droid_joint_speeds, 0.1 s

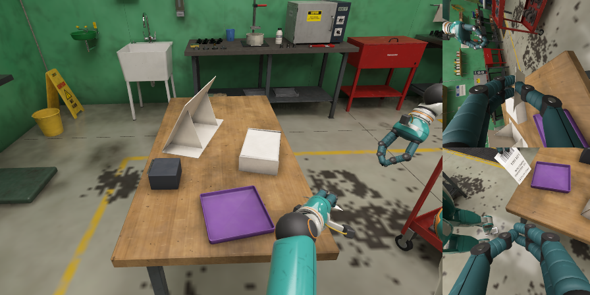R joints 48 89 -34 125 118 -57 53, 371 -191 1031, 12 64 -76, 98 -18 0, 0, tips 0 -5 145, 12 4 147, -12 4 146. L joints 41 74 -38 125 113 -34 -42, 391 92 1010, 19 -88 -43, -9 43 -90, 0, tips 0 5 145, 12 -8 146, -12 -7 146. Torso joints 482. Base. Camera 185 592 1495, 66 -52 -54, -63 -78 -2

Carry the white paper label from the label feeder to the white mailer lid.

[-0.01, 0.02, 0.01, 0.02, 0.01, 0.02, 0.00, 1.00, 0.000, 0.000, 0.000, 0.000, 0.000, 0.000, 0.000, 0.000, 0.000, 0.00, 0.01, 0.00, 0.02, -0.01, 0.01, 0.01, 1.00, 0.000, 0.000, 0.000, 0.000, 0.000, 0.000, 0.000, 0.000, 0.000, 0.000, -0.003, -0.167, 0.21]
